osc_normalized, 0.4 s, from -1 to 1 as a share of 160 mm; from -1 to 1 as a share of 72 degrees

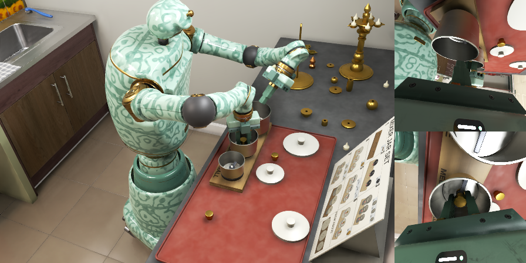R 423 -144 72, 0 0 -100, 93 37 -1, 25. L 475 -1 163, -50 -49 -71, 71 -71 0, 0. Base. Camera 627 -1250 1061, -25 73 -63, 96 25 -9

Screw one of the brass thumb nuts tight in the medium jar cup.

[-0.001, -0.004, 0.027, 0.003, 0.002, 0.056, 0.34, 0.000, 0.000, 0.000, 0.000, 0.000, 0.000, 1.00, 0.000, 0.000, 0.000]
